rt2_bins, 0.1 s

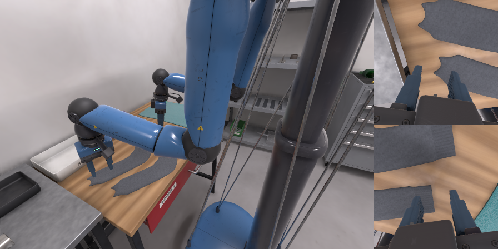R 449 -55 953, 14 0 -99, 54 -84 8, 44. L 431 304 953, 14 0 -99, -36 -93 -5, 44. Base. Camera -42 521 1361, 44 -74 -50, -87 -49 -4

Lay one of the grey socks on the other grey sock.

0 128 128 128 128 128 128 136 128 128 128 128 128 128 136 130 129 128
